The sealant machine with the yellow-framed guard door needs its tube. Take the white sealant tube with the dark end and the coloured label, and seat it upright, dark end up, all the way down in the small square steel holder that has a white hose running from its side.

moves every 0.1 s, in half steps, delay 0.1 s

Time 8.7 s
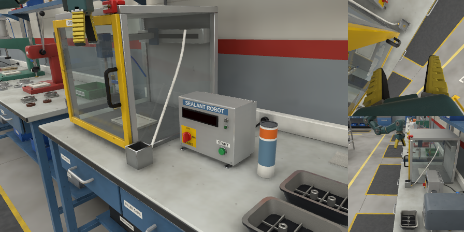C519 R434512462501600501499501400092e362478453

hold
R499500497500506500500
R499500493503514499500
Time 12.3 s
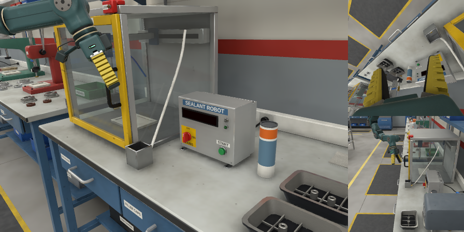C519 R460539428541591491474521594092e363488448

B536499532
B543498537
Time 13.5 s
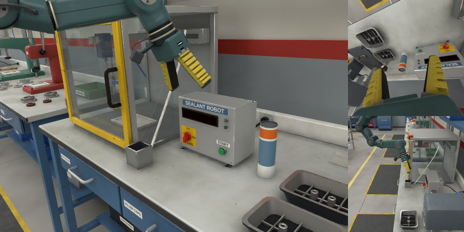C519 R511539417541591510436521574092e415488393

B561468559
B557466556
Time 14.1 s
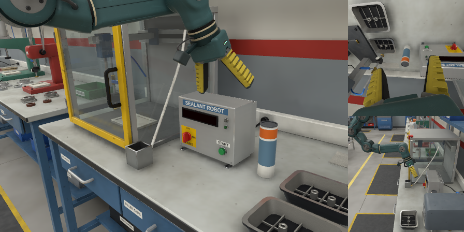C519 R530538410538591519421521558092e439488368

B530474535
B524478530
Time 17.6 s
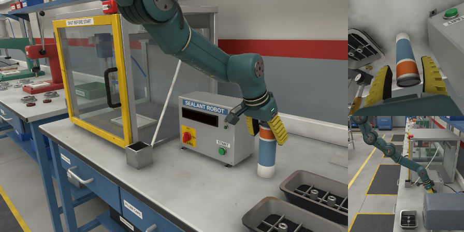C519 R564581432537589527441500580069e488489384

R503508501500500500460
R503502501500500500460
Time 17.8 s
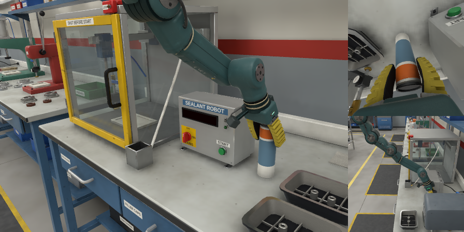C519 R564582433537589528441500580045e490488386

R501500502500500500490
R498502501500500500490
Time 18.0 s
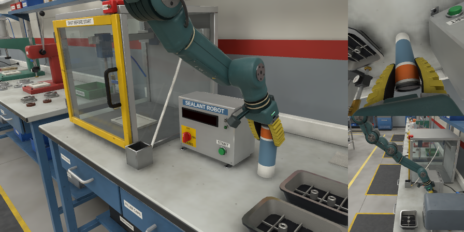C519 R564582433537589527441500581044e490488386

R498502501500500500490
R498502501501500502490
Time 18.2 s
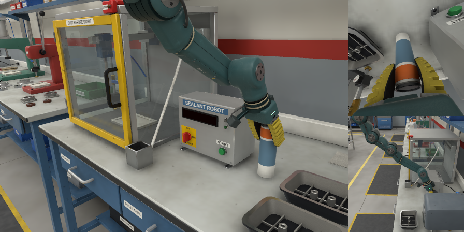C519 R564582433538589527441501581044e490488386

hold
hold
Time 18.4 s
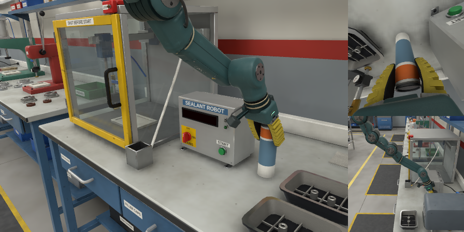C519 R564582433537589527441500581044e490488386

R500484500500500500500
R500464500
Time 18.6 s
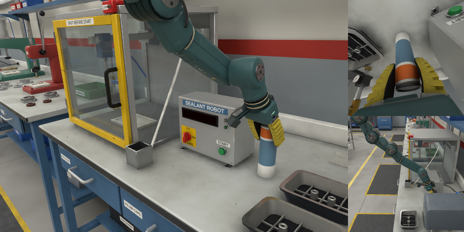C519 R564582432537589527441500581044e489488386

R503432501
R497410499
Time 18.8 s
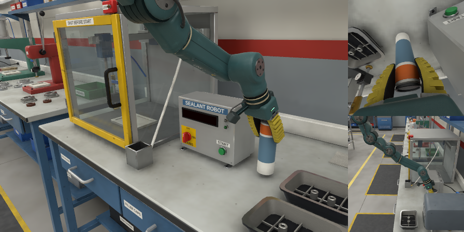C519 R564576432537589527441500581044e486489382

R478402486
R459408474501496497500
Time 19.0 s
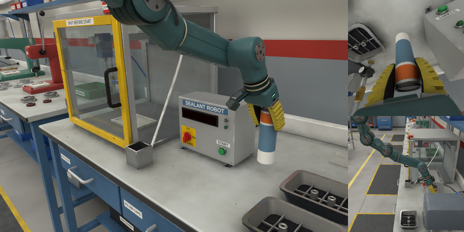C519 R562565431537589527441500581044e481489377

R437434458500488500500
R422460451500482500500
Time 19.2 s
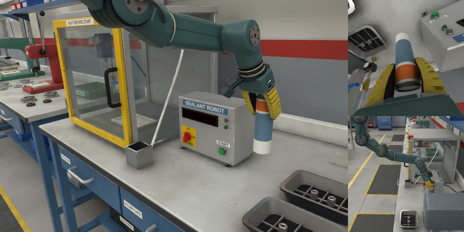C519 R557559428537589528439501579044e477490374

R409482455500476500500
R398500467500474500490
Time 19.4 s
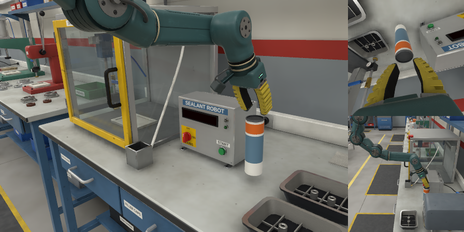C519 R546555422534589531432501573034e465491362

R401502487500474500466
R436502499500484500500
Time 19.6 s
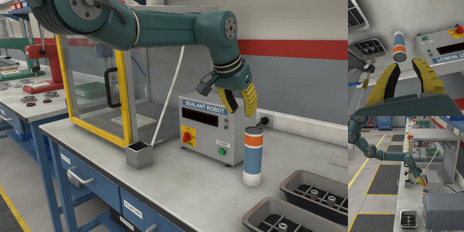C519 R535556420531589534425501566026e458492355

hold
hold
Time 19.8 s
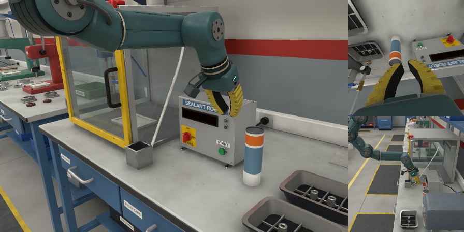C519 R533556420531588535424501564000e457492354

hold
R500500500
